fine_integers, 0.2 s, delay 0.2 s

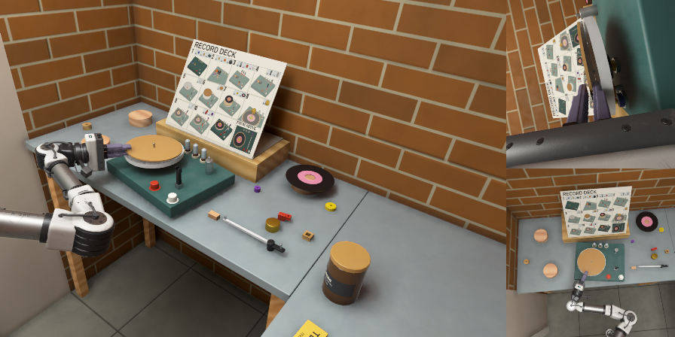R 705 -296 117, 49 -87 -8, -4 7 -100, 9. Base. Camera -321 -693 719, 85 -1 -52, 4 -100 8
70455,-29566,11703,-5300,20150,-18653,883,0,0,0

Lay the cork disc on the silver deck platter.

69078,-27252,11695,-5309,20139,-18654,941,5,-14,0
